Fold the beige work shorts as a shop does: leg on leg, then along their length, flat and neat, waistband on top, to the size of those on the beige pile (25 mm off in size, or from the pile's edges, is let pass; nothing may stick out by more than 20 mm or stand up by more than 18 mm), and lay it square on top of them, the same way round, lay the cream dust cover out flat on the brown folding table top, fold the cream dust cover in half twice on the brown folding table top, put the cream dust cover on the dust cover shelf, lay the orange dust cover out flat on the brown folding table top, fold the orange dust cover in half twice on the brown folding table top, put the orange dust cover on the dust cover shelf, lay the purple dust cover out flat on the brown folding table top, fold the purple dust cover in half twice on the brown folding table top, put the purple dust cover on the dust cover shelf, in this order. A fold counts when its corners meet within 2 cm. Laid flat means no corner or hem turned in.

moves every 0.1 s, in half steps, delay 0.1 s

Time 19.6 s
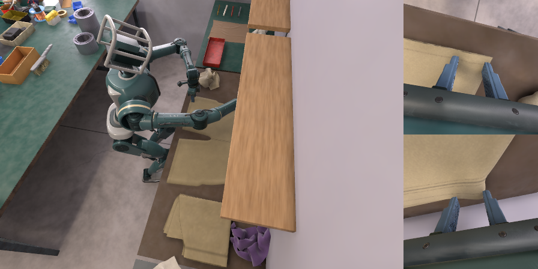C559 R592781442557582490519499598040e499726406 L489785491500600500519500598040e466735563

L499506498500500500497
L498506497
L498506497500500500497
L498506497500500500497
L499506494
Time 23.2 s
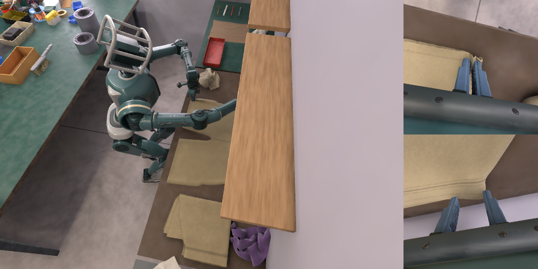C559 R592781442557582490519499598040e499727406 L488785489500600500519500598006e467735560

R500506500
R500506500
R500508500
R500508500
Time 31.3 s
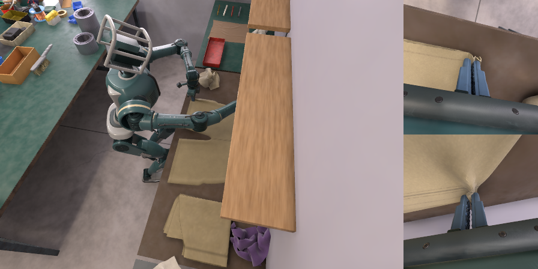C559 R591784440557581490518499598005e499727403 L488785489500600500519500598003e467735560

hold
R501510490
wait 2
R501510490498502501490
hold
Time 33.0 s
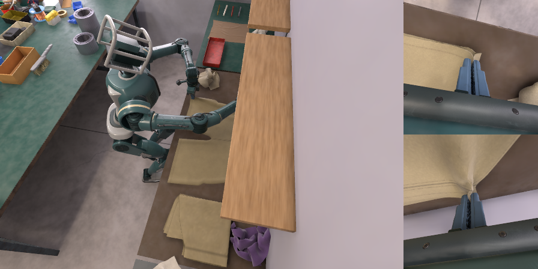C559 R591778438562578488519500598004e499724399 L488775486500600500519500598003e470731558

R502476492499504494500 L495456480498502501500
R501478490499506494500 L495456475498506501500
R501482490499506494500 L493458472501506502500e515460475
R499486491499506494500 L495458468500506500500e513444471
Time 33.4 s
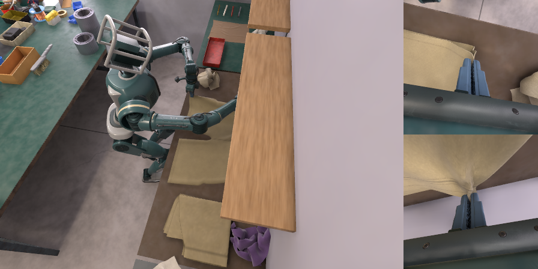C559 R591773436565575485523499597004e499722397 L487765480499600500522500597003e473724553

R499486491497506495500 L494462466500506500500e512454470
R499488491498504497500 L494462466500506500500e511466468
R500486488500504496500 L493462465500504500500e510464466
R500488488500504496500 L492464466500504500500e506452466
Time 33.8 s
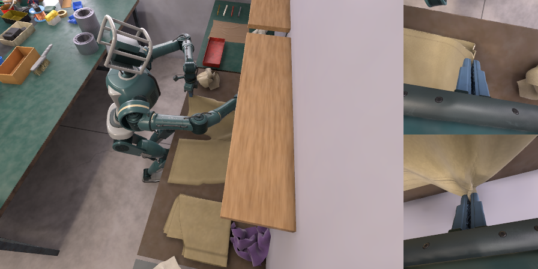C559 R591771434567572482526499596004e499720395 L486757473500600500526500597003e475715546

R499490491498504497500 L491466468500504500500
R499494494499504498500 L494470473498504501500
R500494496499504498500 L495478480
R500496496 L496486486500502500500
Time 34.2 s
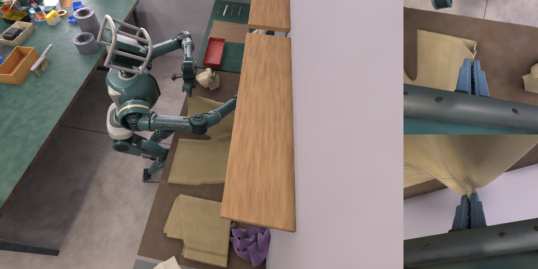C559 R591769432567571480529500596004e499719394 L484751467499600499529501596003e476709541

hold
L499498498
hold
hold
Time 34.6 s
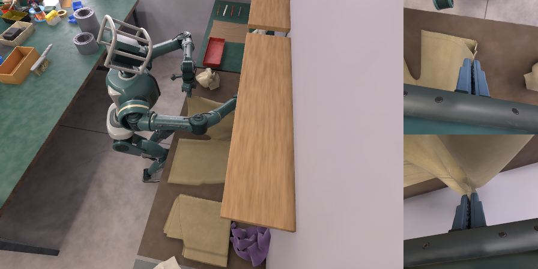C559 R591769432567571479529500596004e499719394 L484750466499600500529501596003e477709540

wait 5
B500499500
B498496501
B497493503
B495489504
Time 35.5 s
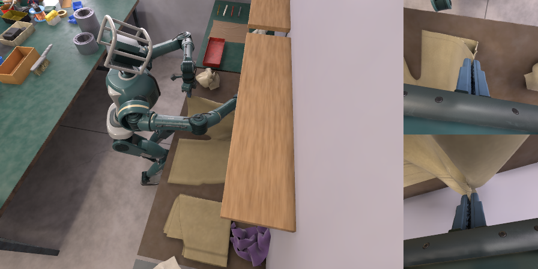C559 R591769431567571480529500596004e498719393 L484750465499600500529501596003e476709538

B494486505
B493483506
B492480506
B490476507
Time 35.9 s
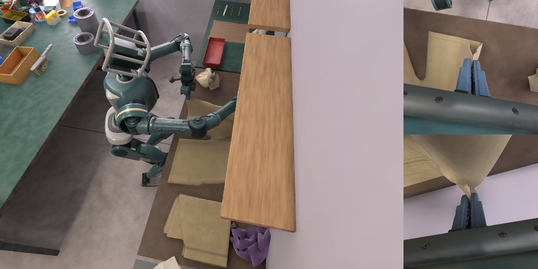C559 R589769427568571481527500596004e498719387 L482750459499600499527501596003e473709532

B489474509
B488472510
B487469510
B486467511
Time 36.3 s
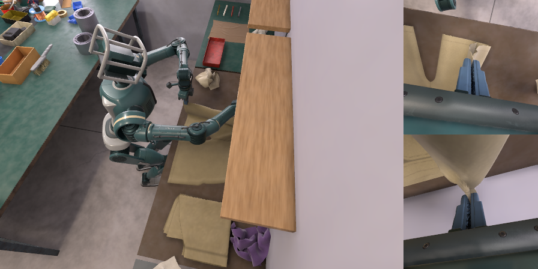C559 R587769420568571483525500597004e497719377 L479750450499600499525501597003e468709521

B486465512
B485464512
B485463512
B484462512
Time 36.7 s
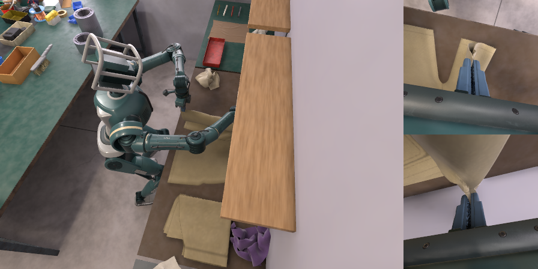C559 R585769410569571485522500598004e496719364 L475750436499600500521501598003e461709507

B484461513
B484461513
B484461513
B484462513
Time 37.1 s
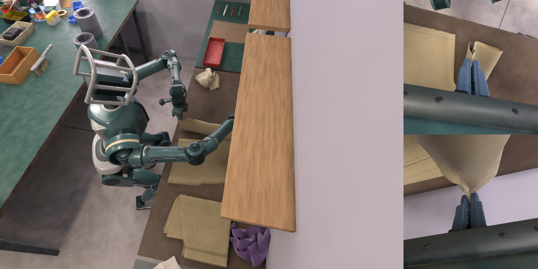C559 R583769400569571488518500598004e495719349 L472750421500600500518501598003e455709491

B484462513
B485463512
B485464512
B486466512
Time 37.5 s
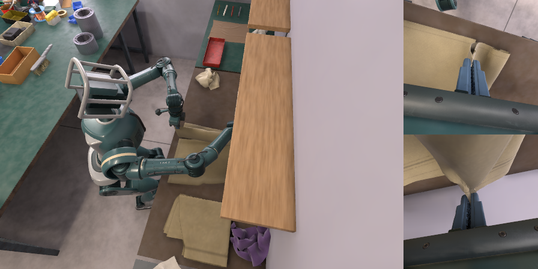C559 R581769389570571490514500599004e495719336 L470750406500600500514500599003e450709476

B487468511
B488470510
B488472509
B489475508
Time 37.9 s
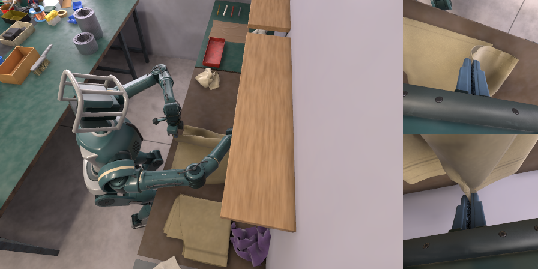C559 R579769381570571493511500599004e496719325 L468750394500600500511500599003e446709464

B490478507
B492481507
B494484506
B495487504
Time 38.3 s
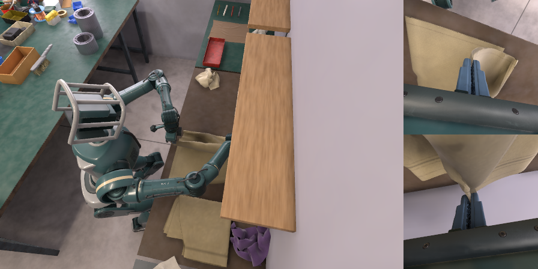C559 R579769375570571494509500600004e496719318 L467750386500600500508500600003e444709455

B496490503
B497493502
hold
hold
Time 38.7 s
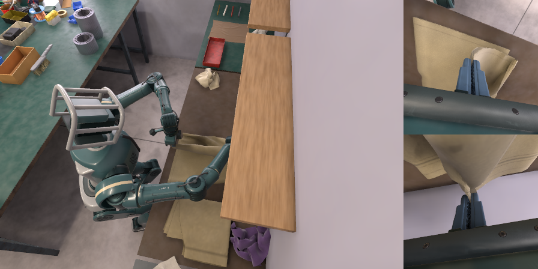C559 R578769372570571495508500600004e497719315 L467750382500600500508500600003e443709452

hold
R500500500
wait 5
L499500498
R501502497503502501500 L498506492
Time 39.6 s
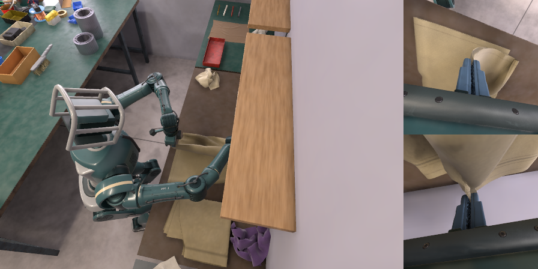C559 R578769372570571495508500600004e497719315 L467750382500600500508501600003e443709452

R500504496504502500500 L497512483502502499500
R499506494504502500500 L497518474504502500500
R499508491507504500500 L494524466504502500500
R498510489510506501500 L493528465504502500500
